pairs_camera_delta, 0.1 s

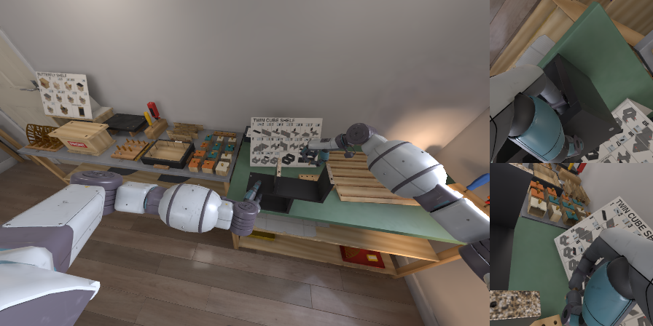R 322 -2 811, -8 68 73, -77 -50 39, 0, tips 24 46 133, 28 69 135, 8 56 80. L 62 111 761, 40 -65 65, 0 -71 -71, 10, tips 22 -40 153, 30 -70 155, 6 -71 154. Base. Camera 756, 0 -71 -71

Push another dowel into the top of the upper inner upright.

R: position x=-34 y=-11 z=-42 rotation rx=+0.0 ry=-2.5 rz=-1.8 thumb thumb_x=+1 thumb_y=+6 thumb_z=-3 index index_x=+1 index_y=-5 index_z=-3 middle middle_x=+0 middle_y=+0 middle_z=+0 | L: position x=+0 y=+0 z=+0 grip=-10 thumb thumb_x=+2 thumb_y=-16 thumb_z=-5 index index_x=+0 index_y=+11 index_z=-4 middle middle_x=+0 middle_y=+6 middle_z=-2 | base forward=+0 left=+0 turn_left=+0.0
